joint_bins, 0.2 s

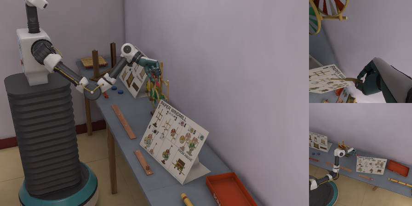R joints 42 30 96 -13 -89 -31, 525 -549 1158, -6 -80 -60, 100 -7 0, 0, tips 15 35 125, 16 56 126, 6 44 71, -10 41 63, -21 40 57. Torso joints 369. Base. Camera -218 -2076 1917, 38 80 -47, 90 -43 1

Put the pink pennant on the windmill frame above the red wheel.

157 96 109 97 125 114 0 128 128 128 128 128 128 128 128 128 128 128 128 128 128 128 128 128 128 128
